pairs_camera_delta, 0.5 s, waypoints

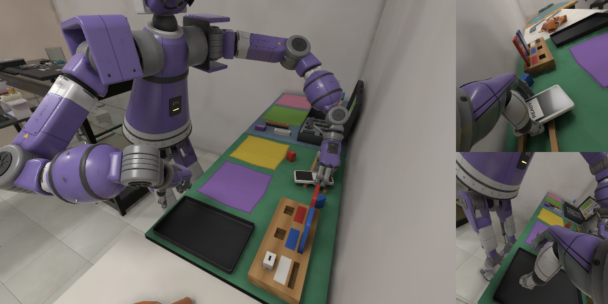R -155 121 609, -13 78 62, 47 -50 73, 64, tips 15 8 124, 24 86 126, 6 87 125, -10 41 66. L 327 90 782, -10 82 56, 22 -53 82, 58, tips 15 -9 125, 24 -81 125, 6 -81 125, -10 -43 56. Base. Camera 1351, -2 -83 -55

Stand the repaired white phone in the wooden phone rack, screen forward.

R: position x=+0 y=+0 z=+0 grip=+1 thumb thumb_x=+0 thumb_y=+0 thumb_z=+0 index index_x=+0 index_y=+0 index_z=+0 middle middle_x=+0 middle_y=+0 middle_z=+0 ring ring_x=+0 ring_y=+0 ring_z=+0 | L: position x=-53 y=-29 z=-86 rotation rx=-14.6 ry=+6.6 rz=-26.9 grip=-15 thumb thumb_x=+3 thumb_y=-38 thumb_z=-8 index index_x=-1 index_y=+20 index_z=-3 middle middle_x=-1 middle_y=+19 middle_z=-5 ring ring_x=+0 ring_y=+1 ring_z=+1
